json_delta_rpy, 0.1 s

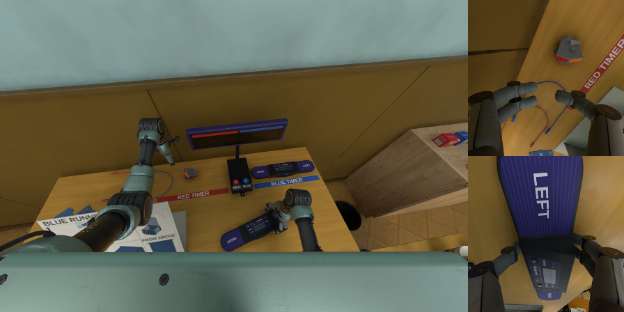R 299 -180 23, -10 24 -97, -91 -41 0, 73, tips 0 -45 145, 12 45 147, -12 45 147. L 571 327 136, -1 2 -100, -84 -54 0, 24, tips 0 21 130, 12 -20 130, -12 -20 130. Base. Head 0 55. Camera 125 0 810, 57 0 -82, 0 -100 0

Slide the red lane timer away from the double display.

{"right": {"grip": 0.62, "thumb": {"thumb_x": 0.0, "thumb_y": -1.4, "thumb_z": 0.1}, "index": {"index_x": 0.0, "index_y": 3.4, "index_z": 0.1}, "middle": {"middle_x": 0.0, "middle_y": 3.5, "middle_z": 0.1}}}
